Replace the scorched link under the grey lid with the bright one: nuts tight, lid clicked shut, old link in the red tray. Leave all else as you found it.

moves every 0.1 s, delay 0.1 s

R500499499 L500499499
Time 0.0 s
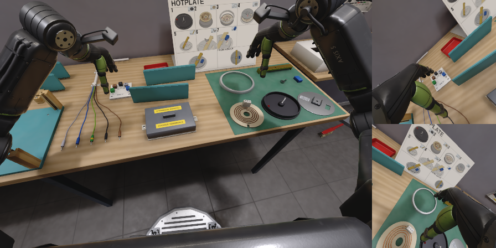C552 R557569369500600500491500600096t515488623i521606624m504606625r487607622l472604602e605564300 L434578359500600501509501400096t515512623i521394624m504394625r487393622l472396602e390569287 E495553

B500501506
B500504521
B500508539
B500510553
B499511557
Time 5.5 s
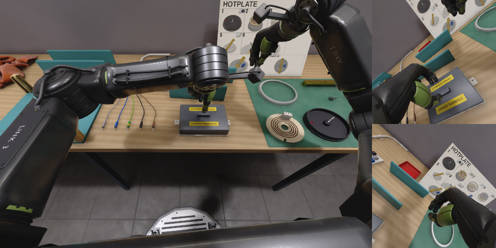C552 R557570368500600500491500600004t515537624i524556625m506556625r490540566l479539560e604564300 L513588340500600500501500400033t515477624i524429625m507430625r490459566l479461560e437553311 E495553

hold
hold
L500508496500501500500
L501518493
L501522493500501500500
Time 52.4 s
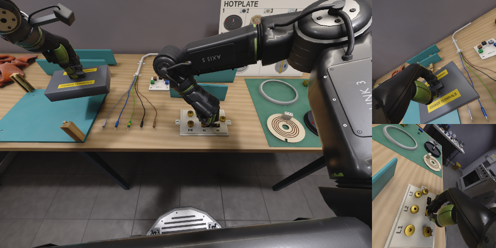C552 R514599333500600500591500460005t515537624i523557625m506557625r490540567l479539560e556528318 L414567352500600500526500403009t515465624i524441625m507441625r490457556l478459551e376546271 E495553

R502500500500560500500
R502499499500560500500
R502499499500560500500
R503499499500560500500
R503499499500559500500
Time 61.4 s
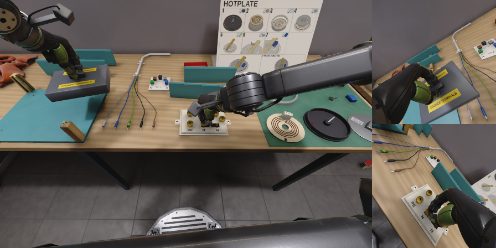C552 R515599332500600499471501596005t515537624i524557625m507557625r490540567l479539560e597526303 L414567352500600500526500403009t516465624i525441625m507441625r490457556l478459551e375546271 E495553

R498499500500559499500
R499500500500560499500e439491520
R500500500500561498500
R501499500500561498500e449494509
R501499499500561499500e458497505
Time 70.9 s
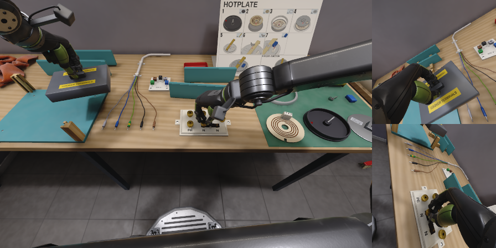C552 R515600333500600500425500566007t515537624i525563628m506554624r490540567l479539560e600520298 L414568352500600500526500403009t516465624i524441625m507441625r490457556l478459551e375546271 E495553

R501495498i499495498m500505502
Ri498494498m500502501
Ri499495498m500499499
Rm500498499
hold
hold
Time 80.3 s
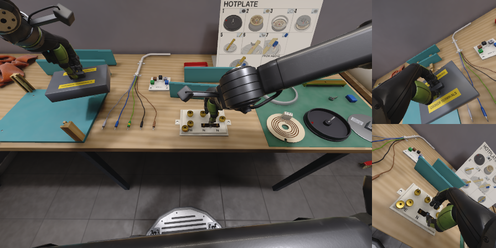C552 R519593332500600499498501600029t515525624i524569625m506569626r490540566l479539559e591515302 L414568352500600500526500403009t516465624i524441625m507441625r490457556l478459551e375546271 E495553

hold
hold
Rt500499500i500502501m500500499
Rt500491502i499511503m499492494
Rt499478502i496524502m499481478
Rt500469499i493531498m500476461
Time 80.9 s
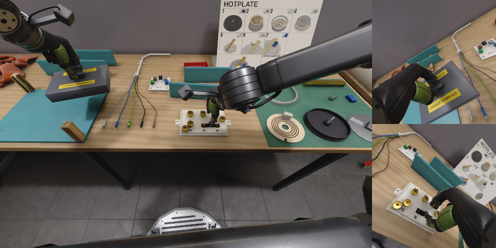C552 R520594332501600500501500600032t515523625i524572626m506567624r490540566l479539559e591515302 L414568352500600500526500403009t516465624i524441625m507441625r490457556l478459551e375546271 E495553

Rt500472497i493526496m500484459
Ri498515497m500493475
Ri497505498m501500488
Rm501500495
hold
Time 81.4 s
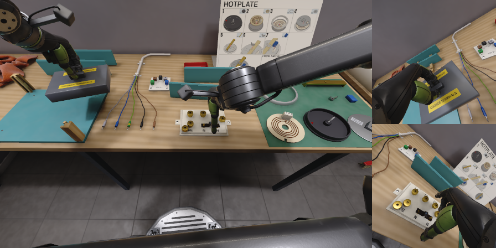C552 R520594332501600500501500600071t515489623i517605624m505543578r490540566l479539559e591515302 L414568352500600500526500403009t516465624i524441625m507441625r490457556l478459551e375546271 E495553

R501501499t500515501i499491500m500500498
R501505499t500516501i500489500
R502508500t500514501
R502508500t500511500i500489500
R501506500t500513500i500487500
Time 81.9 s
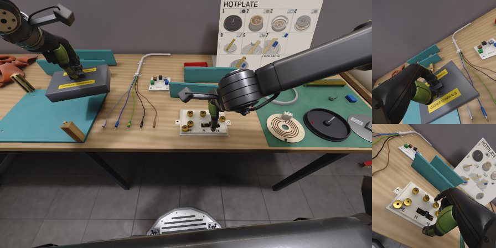C552 R520596332501600500500500600049t515503624i515591625m506544574r490540566l479539559e590516303 L414568352500600500526500403009t516465624i524441625m507441625r490457556l478459551e375546271 E495553

Rt500513500i500487500
R501500499t500511500i500488500
Rt500508500i500495500
Rt500501500i500495500
Rt500502500
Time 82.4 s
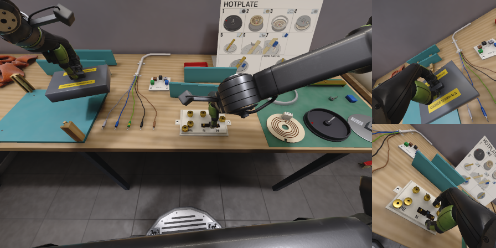C552 R520598332501600500501500600025t515519625i515574625m506544574r490540566l479539559e590518304 L414568352500600500526500403009t516465624i524441625m507441625r490457556l478459551e375546271 E495553

Rt500501499i500495499
R501503499t500502500i500499500
R501510500t501508499i501492499m500500499r500500499l500500499
R501515500t500499500i500501500m500500501r500501500l500499500
R501515500t500499500m500500501r500501500
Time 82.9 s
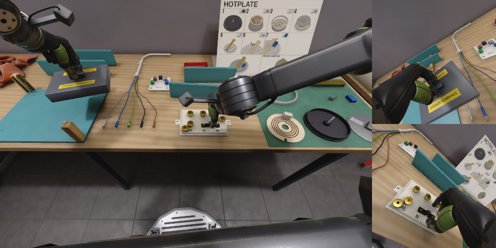C552 R520600333501600500501500600020t515522624i515570625m506544574r490540566l479539559e590519305 L414568352500600500526500403009t516465624i524441625m507441625r490457556l478459551e375546271 E495553

R500511499m500500501r500500501l500500501
R500505499
hold
R501499499
hold
Rt500506500i500497500
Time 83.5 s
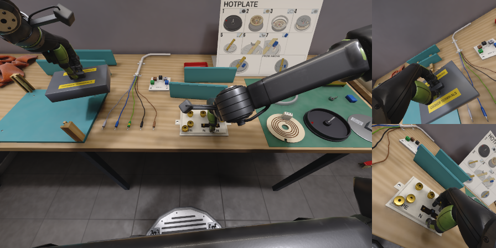C552 R520605333501600500501500600021t515521624i515572625m506543575r490540567l479539560e589522307 L414568352500600500526500403009t516465624i524441625m507441625r490457556l478459551e375546271 E495553

hold
Ri500497500
Rt500504500i500497500
Rt500504500i500497500
Rt500504500i500497500
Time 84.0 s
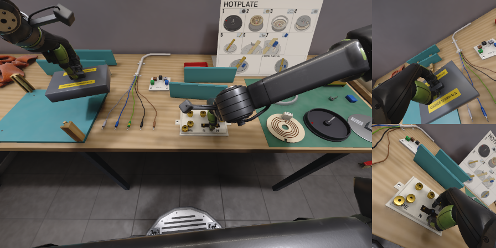C552 R520605333501600500501500600013t515528624i516568625m506543575r490540567l479539560e589522307 L414568352500600500526500403009t516465624i524441625m507441625r490457556l478459551e375546271 E495553

Rt500504500i500497500
Rt500504500i500497500
Rt500504500i500497500
Rt500504500i500497500
Rt500499500i500497500
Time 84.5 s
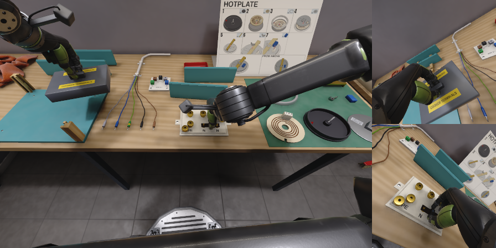C552 R520605333501600499501501600006t515533625i516564625m506543575r490540567l479539560e589522307 L414568352500600500526500403009t516465624i524441625m507441625r490457556l478459551e375546271 E495553

Rt500501499i499501500r500500499
Rt500505498i500497499m500500499l500500499
Rt501511497i501493498m500500497r500500497l501500497
Rt501515495i502488496r500500497
Rt501514496m500500497r500500497
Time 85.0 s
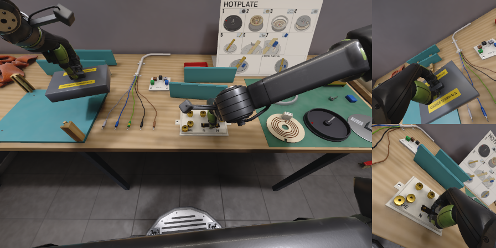C552 R520605333501600499501501600002t515535624i516560624m506543573r490540565l479539558e589522307 L414568352500600500526500403009t516465624i524441625m507441625r490457556l478459551e375546271 E495553

R501498500m500500497r500500497l501500497
R501495500m500500497r500500497
R501492500m500500497r500500497
R500490500m500500497r500500497l500500498
R500484500
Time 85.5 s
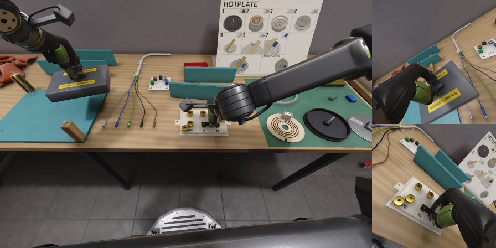C552 R521603333501600499501501600001t516536624i516560624m506544569r491540560l479539555e589521306 L414568352500600500526500403009t516465624i524441625m507441625r490457556l478459551e375546271 E495553

R501475500m500500497r500501497l500500498e504484490
R501464501e506479485
R500451504t501511496i501490497m500500497l500501498e508476481
R498452517501503500500e500480487
R495466537503508500500m500501498r499501499e486487500
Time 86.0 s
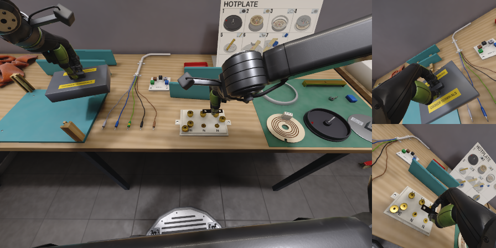C552 R520585335500600500501500600000t515537624i516561624m507544565r491541557l479540552e592513300 L414568352500600500526500403009t516465624i524441625m507441625r490457556l478459551e375546271 E495553

R492483552504511499500
R491493560504513499500m500501499r499501499l500501500
R491498561504513499500
R491500560505512499500
R492500560505512498500r500502499
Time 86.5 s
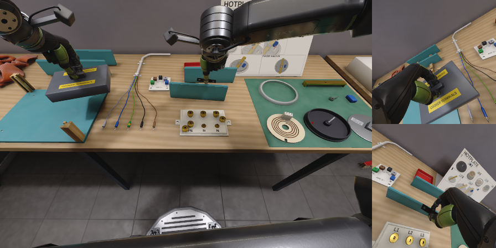C552 R516578364503600506522494597001t515537623i516561624m507545563r490542556l478541551e579511305 L414568352500600500526500403009t516465624i524441625m507441625r490457556l478459551e375546271 E495553

R492500561505513499500
R492500560506513499500
R492501556506511499500e455528517
R493501550505510499500e455532514
R495501540504509499500
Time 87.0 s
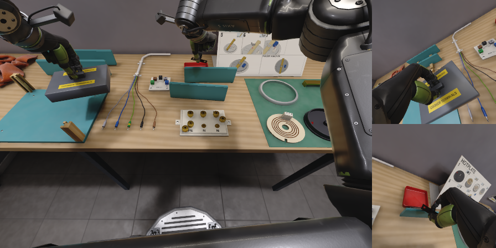C552 R511578396507599512542486590001t515537623i516561624m507545563r490543556l478541551e557521315 L414568352500600500526500403009t516465624i524441625m507441625r490457556l478459551e375546271 E495553

R497500528503506499500
R499500513
hold
hold
hold
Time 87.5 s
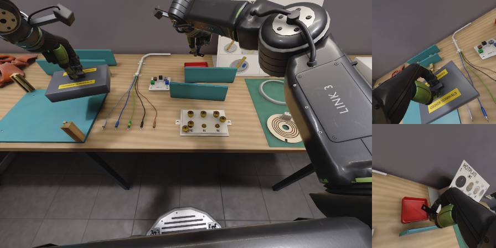C552 R510578406509599514548483586001t515537623i516561624m507545563r490543556l478541551e543530318 L414568351500600500526500403009t516465624i524441625m507441625r490457556l478459551e376546271 E495553

hold
hold
B506499500
B518497500
B531496500
B536495500
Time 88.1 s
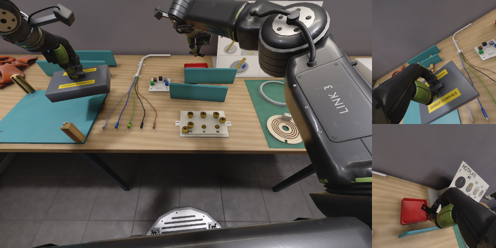C552 R510577407509598515548482586001t515537623i516561624m507545563r490543556l478541551e543531320 L414567352500600501526501403009t516465624i524441625m507441625r490457556l478459551e376546273 E495553

B534495499
B524497500
hold
hold
hold
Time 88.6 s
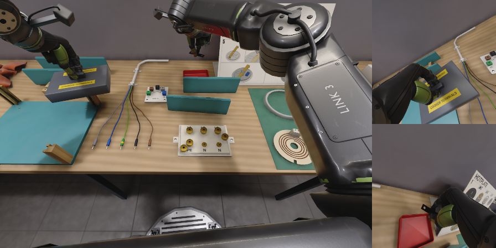C553 R509579405509599514548484586001t515537623i516561624m507545563r490543556l478541551e543529315 L414568350500600499526499403009t516465624i524441625m507441625r490457556l478459551e375546267 E495553

hold
hold
hold
hold
hold
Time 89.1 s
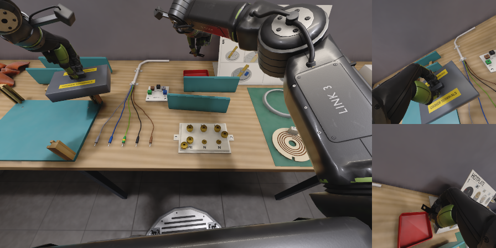C552 R510579406509599514548483586001t515537623i516561624m507545563r490543556l478541551e543531317 L414568352500600500526500403009t516465624i524441625m507441625r490457556l478459551e376546271 E495553

hold
hold
R502504499
R502508500
R502506499
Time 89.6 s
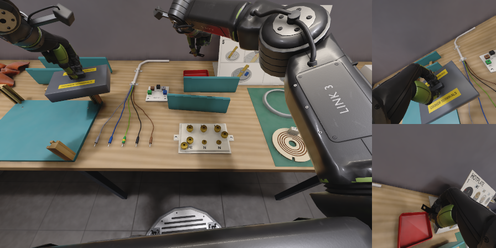C552 R510579406509599515548483586001t515537623i516561624m507545563r490543556l478541551e543530318 L414567351500600500526500403009t516465624i524441625m507441625r490457556l478459551e375546271 E495553

hold
hold
hold
hold
R501499499
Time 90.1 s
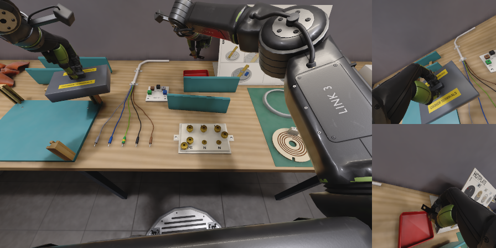C552 R510581406509599515548483586001t515537623i516561624m507545563r490543556l478541551e543531318 L414568351500600500526500403009t516465624i524441625m507441625r490457556l478459551e375546271 E495553

R501506498
R501517496
R501530495
R501540494
R501542495
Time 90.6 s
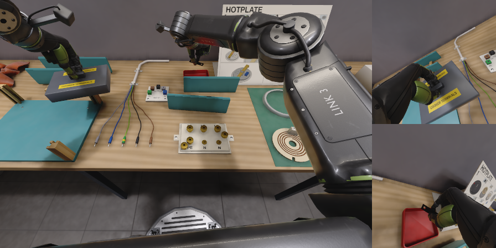C552 R510590405509599515548483586001t515537623i516561624m507545563r490543556l478541551e544534319 L414568351500600500526500403009t516465624i524441625m507441625r490457556l478459551e375546271 E495553

R501536497
R501526498
R501518498
R501512498
hold
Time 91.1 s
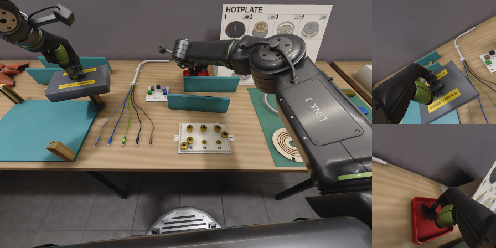C552 R510606404509599515548483586001t515537623i516561624m507545563r490543556l478541551e544542320 L414568351500600500526500403009t516465624i524441625m507441625r490457556l478459551e375546271 E495553

Rt501509497i502488496
hold
hold
E508497
E530487
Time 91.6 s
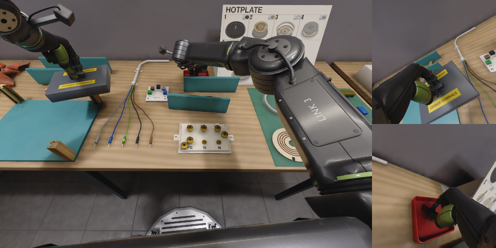C552 R510606404509598515548483586000t515538623i516561624m507545563r490543556l478541551e544543320 L414568352500600500526500403009t516465624i524441625m507441625r490457556l478459551e376546271 E495553

E562473
E596459
E621448
E633443
E631444
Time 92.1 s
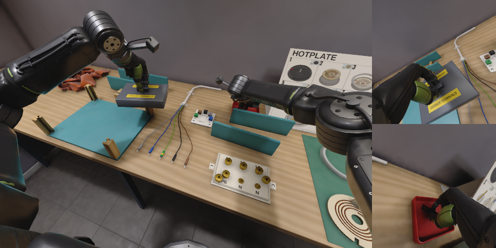C542 R578609383514598510579483559000t515538623i516561624m507545563r490543556l478541551e576546292 L469571374500600500485500401009t516465624i524441625m507441625r490457556l478459551e402549315 E519542

E613451
E583464
hold
hold
hold
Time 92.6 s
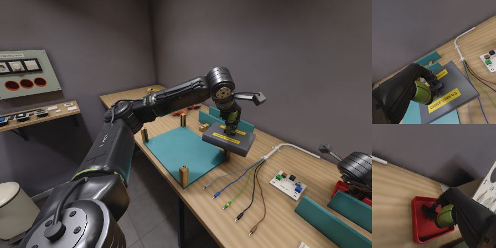C530 R641614325517598502597483514000t515538623i516561624m507545563r490543556l478541551e596551246 L541575368500600500440500420009t516465624i524441625m507441625r490457556l478459551e454554349 E547530

hold
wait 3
R500500498t501505499i501493498
R500498498t500501500i500499500
Rt500498500i500502500
R499497498t500497500i500504500
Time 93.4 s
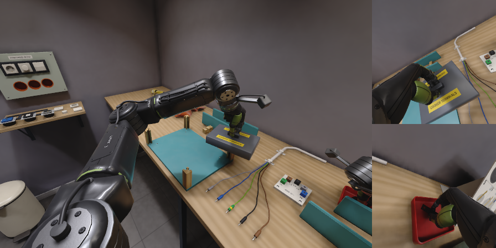C530 R643614323517599502598483513002t515537624i516561625m507545563r490543556l478541551e596551245 L543576368500600500438500421009t516465624i524441625m507441625r490457556l478459551e455554350 E548530

R499489498t500489500i500508500m500500502r500499501l500499501
R500479498t500486500i500511500r500499502l500499504
R500472498t500489501i499508501m500498507r500498506l500499503
R500471499i499502501m500498508r500499504l501499506 Lt501483494m499511494
R500465499i500499500m500499508r500498506
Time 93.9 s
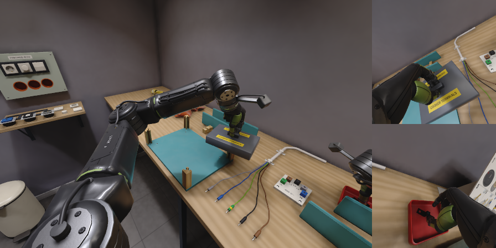C530 R642607323517599502598483513020t515524624i515573625m507544566r490542558l478540554e596546244 L543576368500600500438500421009t516465624i524441625m507441625r490457556l478459551e455554350 E548530

R497460499r500499505l501499504
R486456501500497502500l500500502
R470459503499494504500
R455473505498491506500m500500501r500500501
R445489507498489507500
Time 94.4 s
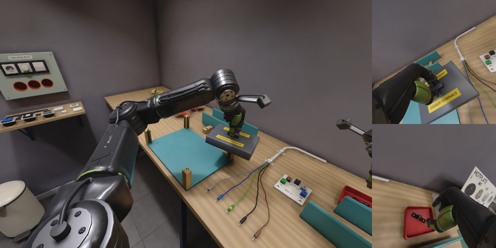C530 R636587324514599502597486517021t515522625i515572625m507543573r490540565l478539559e595535242 L543576368500600500438500421009t516465624i524441625m507442624r490457556l478459551e455554350 E548530

R443497508498488508500
R448498507498489507500
R459498505499492506500
R470498503499494505500
R484498501
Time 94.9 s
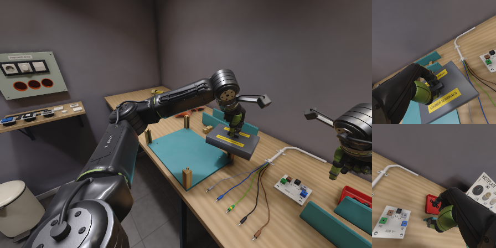C530 R609584328502600500593498536021t515522625i515572625m507543574r490540566l478539559e592530242 L543576368500600500438500421009t516465624i524441625m507442624r490457556l478459551e455554350 E548530

R495499499
hold
hold
R500499498
R500499496500499500500
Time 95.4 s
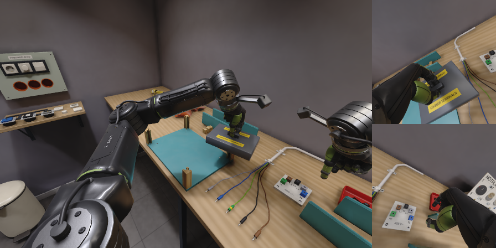C530 R605584329500600499592500538021t515522625i515572625m507543574r490540566l478539559e592530242 L543576368500600500438500421009t516465624i524441625m507442624r490457556l478459551e455554350 E548530

R501498486500497500500
R503498473501495500500 L501498499500499500500
R505497458501492500500 L508497501500493500500
R506498448500490500500 L516495503501486500500
R507498444500489500500 L523494505501480500500
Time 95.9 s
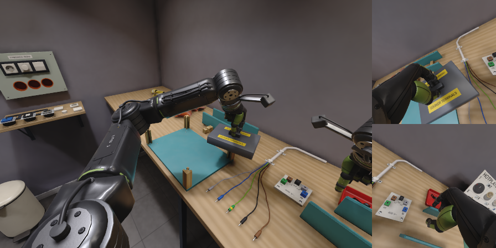C530 R606584316500600500588500547021t515522625i515572625m507543574r490540566l478539559e599527231 L545575368500600500444500417009t516465624i524441625m507442624r490457556l478459551e458553350 E548530

R506499446500489500500 L526494507500477500500
R505498455499490500500 L526494509500475501500
R503498466499493501500 L526494509501475501500
R501498481500496501500 L526494509501475500500
L527494509501475500500
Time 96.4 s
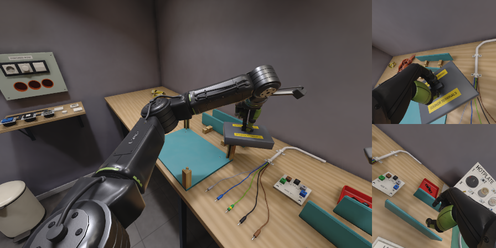C529 R608584293500600500580500560021t515522625i515572625m507543574r490540566l478539559e609525206 L558573374499600500484500401009t516465624i524441625m507442624r490457556l478459551e479550349 E548530

L526494509501476500500
L526494509501476500500
L522494508501478500500
L518494505501482500500
L509497502501490500500t501482493m499510495
